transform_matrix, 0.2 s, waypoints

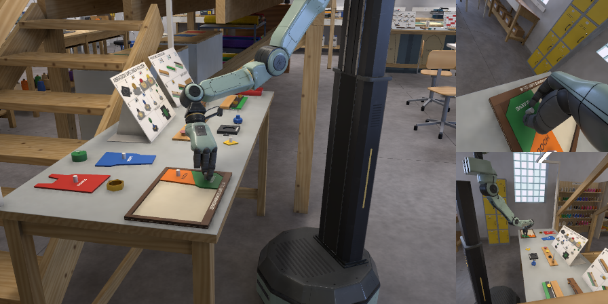R 634 261 32, 3 2 -100, 2 100 2, 11, tips 20 35 148, 21 77 149, 9 55 77, -13 51 69. Base. Camera 978 1441 585, -31 -88 -36, -94 33 0
matrix: -0.999 0.022 0.027 0.634 0.022 0.999 0.024 0.261 -0.027 0.025 -0.999 0.032; gripper: 0.011; thumb: 0.020 0.035 0.148; index: 0.021 0.077 0.149; middle: 0.009 0.055 0.077; ring: -0.013 0.051 0.069
base: 0.000 0.000 0.000

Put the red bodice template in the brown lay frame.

matrix: -0.999 0.022 0.027 0.634 0.022 0.999 0.024 0.261 -0.027 0.025 -0.999 0.036; gripper: 0.023; thumb: 0.020 0.027 0.149; index: 0.019 0.085 0.150; middle: 0.008 0.053 0.086; ring: -0.013 0.050 0.075
